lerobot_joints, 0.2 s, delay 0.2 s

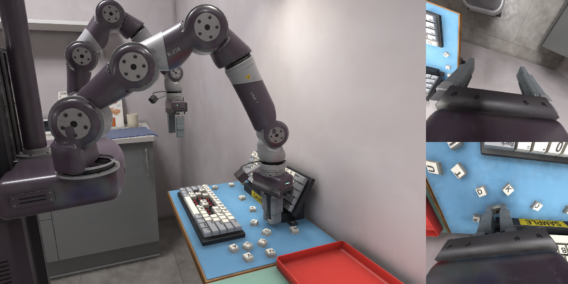R joints 17 48 2 102 3 25 -28, 474 -311 25, 5 1 -100, -14 99 0, 17. L joints -2 7 18 114 0 41 2, 382 178 177, 0 0 -100, 0 100 0, 94. Torso joints 691. Base. Camera 67 -816 369, 42 88 -22, 90 -44 -2
{"right_j1.pos": 17.1, "right_j2.pos": 48.5, "right_j3.pos": 2.3, "right_j4.pos": 101.6, "right_j5.pos": 2.8, "right_j6.pos": 25.1, "right_j7.pos": -27.9, "right_grip.pos": 18, "left_j1.pos": -1.9, "left_j2.pos": 6.7, "left_j3.pos": 17.8, "left_j4.pos": 114.2, "left_j5.pos": -0.1, "left_j6.pos": 41.3, "left_j7.pos": 2.0, "left_grip.pos": 100, "t1.pos": 690.9, "forward.pos": 0.0, "left.pos": 0.0, "turn_left.pos": 0.0}

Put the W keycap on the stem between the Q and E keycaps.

{"right_j1.pos": 11.4, "right_j2.pos": 39.2, "right_j3.pos": 3.4, "right_j4.pos": 110.4, "right_j5.pos": 1.8, "right_j6.pos": 24.0, "right_j7.pos": -18.5, "right_grip.pos": 14, "left_j1.pos": -1.9, "left_j2.pos": 6.7, "left_j3.pos": 17.8, "left_j4.pos": 114.2, "left_j5.pos": 0.0, "left_j6.pos": 41.3, "left_j7.pos": 1.9, "left_grip.pos": 100, "t1.pos": 690.8, "forward.pos": 0.1, "left.pos": 0.0, "turn_left.pos": 0.0}
